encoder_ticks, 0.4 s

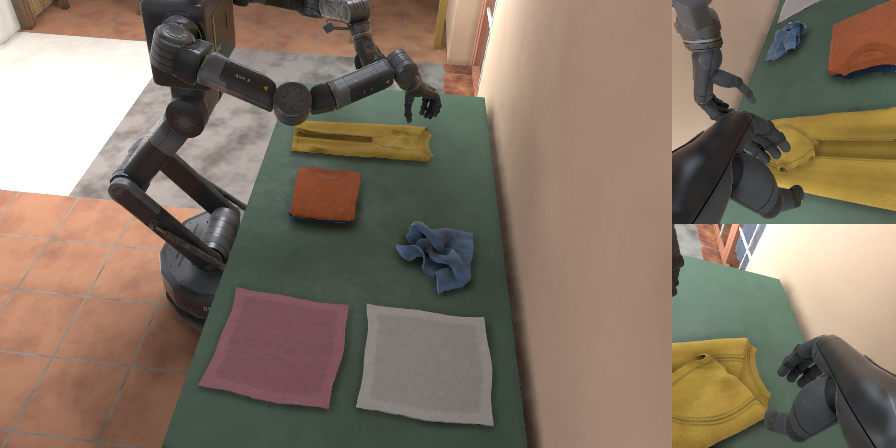R joints 71 9 -49 52 61 -68 -18, 653 -32 945, -1 0 -100, 68 73 0, 42, tips 15 19 124, 21 75 125, 4 76 125, -12 75 122, -28 78 109. L joints 65 36 -59 103 69 -71 5, 489 76 963, -1 0 -100, -60 80 0, 42, tips 15 -18 124, 21 -75 125, 4 -75 125, -12 -76 122, -28 -78 109. Torso joints 310. Base. Camera 600 -1527 1878, -9 73 -68, 99 14 2
2854,2147,1487,2636,2741,1277,1849,42,15,19,124,21,75,125,4,76,125,-12,75,122,-28,78,109,2784,2463,1375,3220,2831,1242,2099,42,15,-18,124,21,-75,125,4,-75,125,-12,-76,122,-28,-78,109,310,0,0,2048

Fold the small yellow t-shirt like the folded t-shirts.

2837,2140,1479,2601,2697,1326,1897,42,15,18,124,21,75,125,4,76,125,-12,76,122,-28,78,109,2790,2395,1369,3023,2780,1293,2071,42,15,-18,124,21,-75,125,4,-75,125,-12,-76,122,-28,-78,109,310,0,0,2048
